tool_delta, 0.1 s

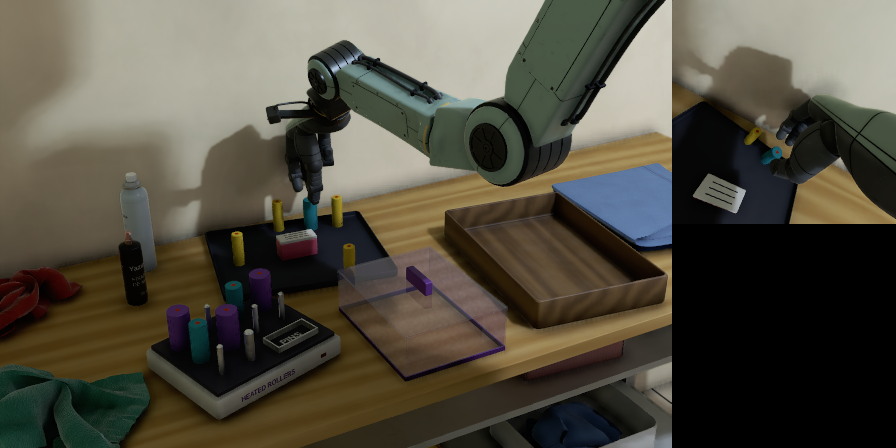R -64 612 1393, 0 100 0, -30 0 95, 35, tips 20 29 149, 31 83 150, 8 83 150, -13 48 80. Base. Camera 691, -1 44 90, 100 3 0

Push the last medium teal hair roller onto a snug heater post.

R501500506500500500496t500504500i500495500m500497500r500500500
